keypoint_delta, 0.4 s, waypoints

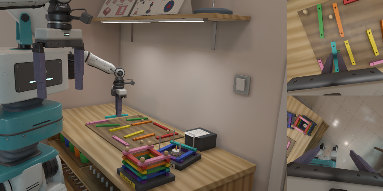R -224 167 764, 0 100 0, -49 0 -87, 128. L -136 499 1614, 0 100 1, 45 1 -89, 17. Base. Camera 572, 1 23 97, 100 -3 0

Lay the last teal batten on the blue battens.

R500500500500500500501500500 L573456376486500511513501485
